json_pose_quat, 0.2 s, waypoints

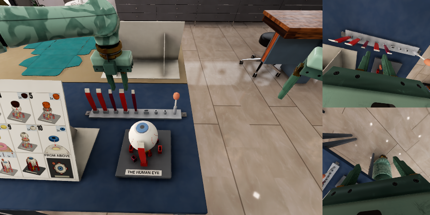R 455 -353 220, 1 -1 -100, -56 -83 0, 93. L 582 159 152, -1 0 -100, 2 -100 0, 33. Base. Camera 180 2 490, 67 2 -74, 3 -100 0
{"right": {"position": [0.455, -0.353, 0.220], "rotation": [0.001, 0.956, -0.295, 0.006], "gripper": 0.093}, "left": {"position": [0.582, 0.159, 0.152], "rotation": [0.002, -1.000, -0.008, 0.004], "gripper": 0.033}, "base": [0.000, 0.000, 0.000]}

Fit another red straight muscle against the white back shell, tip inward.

{"right": {"position": [0.454, -0.352, 0.220]}, "left": {"position": [0.582, 0.158, 0.133], "rotation": [0.007, -1.000, -0.003, 0.003]}}
